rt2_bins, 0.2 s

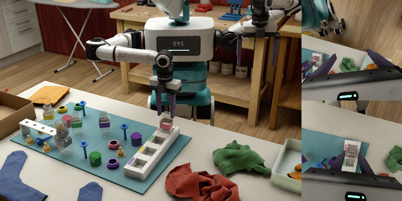R 390 -44 131, 0 0 -100, 36 93 0, 51. L 288 333 331, 0 0 -100, 0 100 0, 128. Base. Camera 1699 81 916, -87 -13 -48, -12 99 -5

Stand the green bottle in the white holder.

0 128 128 134 128 128 128 153 128 128 128 128 128 128 0 128 128 128
